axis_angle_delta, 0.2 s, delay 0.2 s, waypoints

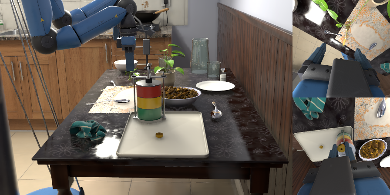R 422 -195 226, 2 0 -100, 34 94 0, 26. L 515 343 261, 0 0 -100, 0 -100 0, 94. Base. Camera 45 -1526 525, 30 91 -29, 95 -32 -3

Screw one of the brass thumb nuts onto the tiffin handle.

right position: 0.0 1.0 -0.1; rotation: 0.04 0.25 0.97 4.0; gripper: 0.0
left position: -0.1 0.0 0.0
base: -0.1 0.0 0.0
